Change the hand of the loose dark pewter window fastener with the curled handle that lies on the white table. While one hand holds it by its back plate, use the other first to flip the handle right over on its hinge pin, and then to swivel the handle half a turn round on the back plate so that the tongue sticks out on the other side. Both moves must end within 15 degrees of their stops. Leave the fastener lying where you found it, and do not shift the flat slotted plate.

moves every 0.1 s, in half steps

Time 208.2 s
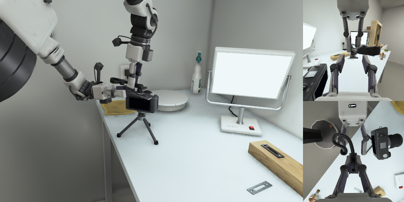C520 R493559452484599503547505588011e475457392 L486567455586484451450499413050e405517441

R552500466501474494500 L450498522
R566508459501464494500 L448498522
R575514453501460494500 L450498522
R584522448502460492500 L462496516
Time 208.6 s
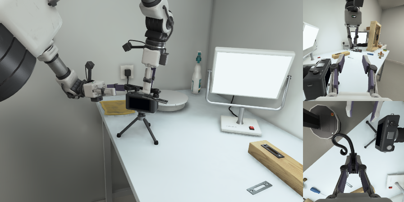C520 R506561444486599501524503597011e486457388 L476567460586484451450499413050e400515445

R592528444502458492500 L473496511
R594534442502460492500 L487498503
R594540440500460492500 L494498499
R592544442500460492500
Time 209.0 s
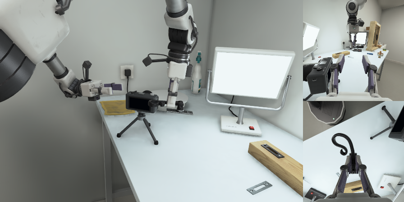C520 R526569433491600499497501600011e502460382 L474567461586484451450499413050e398515447

R592546444502460492500
R589552445502462492500
R587556447502462492500
R583564448500460492500
